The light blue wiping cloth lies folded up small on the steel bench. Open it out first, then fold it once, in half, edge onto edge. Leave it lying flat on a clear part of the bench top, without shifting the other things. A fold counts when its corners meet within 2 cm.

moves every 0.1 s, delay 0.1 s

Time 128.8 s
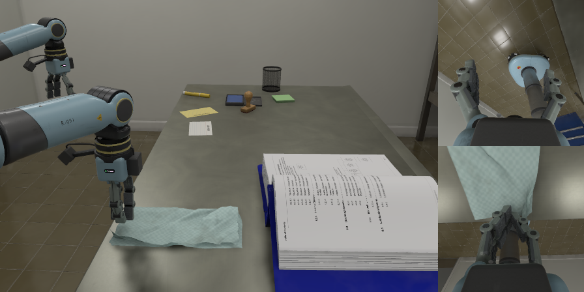C523 R451612414500600500494500400000e407541349 L371595564500600501576500435104e319547503

R499509489
R499504488
R499503489
R499504492
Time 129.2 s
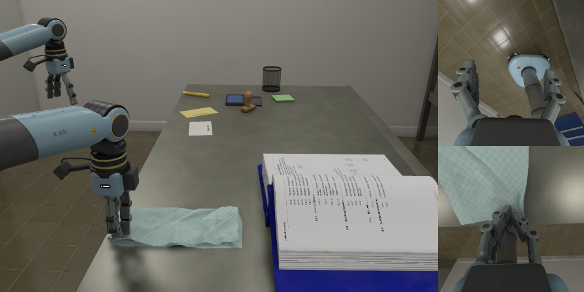C523 R451614410500600500494500400000e407539346 L371595564500600501576500435104e319547503

R500504495
hold
R500500500
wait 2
R500487501
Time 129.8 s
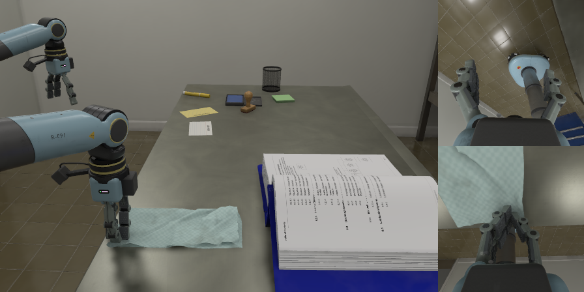C523 R451616408500600500494500400000e407538344 L371595564500600501576500435104e319547503

R500473502
R500464504
R500463506
R500475504
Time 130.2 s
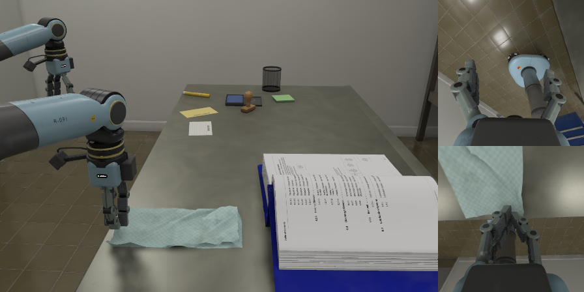C523 R451606409500600500494500400000e412533341 L371595564500600501576500435104e319547503

hold
hold
hold
R511490504500500500540
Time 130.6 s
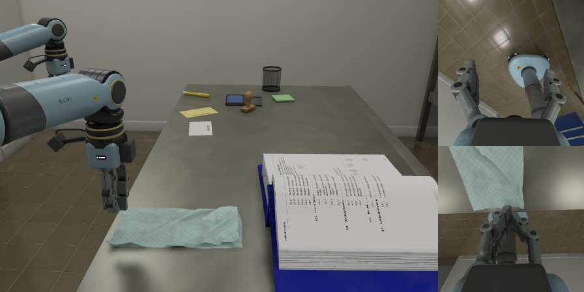C523 R451600410500600500494500400000e416530339 L371595564500600501576500435104e319547503

R521480508500500500540
R527476510500500500540
R526477509500500500540
R526477509500500500540
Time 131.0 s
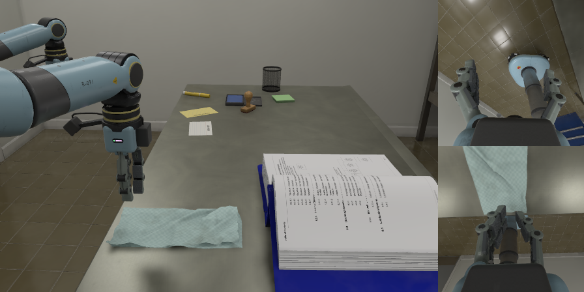C523 R461591414500600500494500400031e426526342 L371595564500600501576500435104e319547503

R524479508500500500540
R515487505500500500540
R505495502500500500540
R500499500500500500530
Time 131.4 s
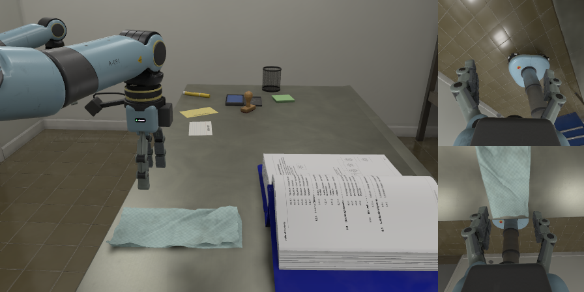C523 R468585416499600500494500400081e432524345 L371595564500600501576500435104e319547503

hold
R499500500
hold
hold
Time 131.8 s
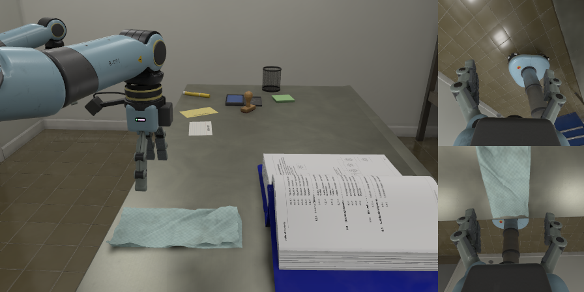C523 R467585416499600500494500400104e432524345 L371595564500600501576500435104e319547503

hold
hold
hold
hold
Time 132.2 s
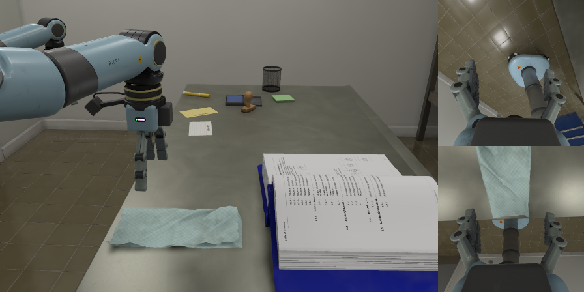C523 R467585416500600500494500400104e432524345 L371595564500600501576500435104e319547503

hold
hold
hold
hold
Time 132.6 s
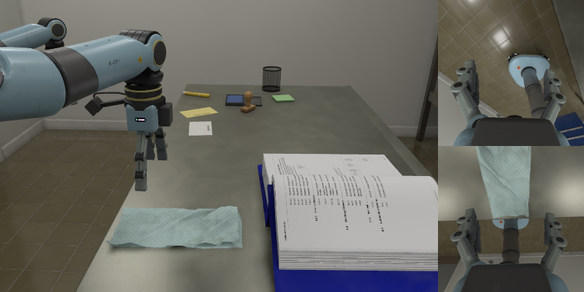C523 R467585416500600500494500400104e432524345 L371595564500600501576500435104e319547503

done
